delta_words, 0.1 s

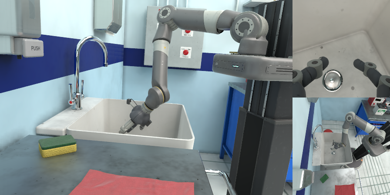R -82 423 1100, -55 79 28, 46 0 89, 53, tips 0 -39 176, 30 122 159, 0 37 178, -30 122 159. Camera 620, 1 21 98, 100 -6 0

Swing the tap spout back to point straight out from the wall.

R left 11 up 48 away 20 ccw 5 open 1t500500500i500503497m500500500r500503497
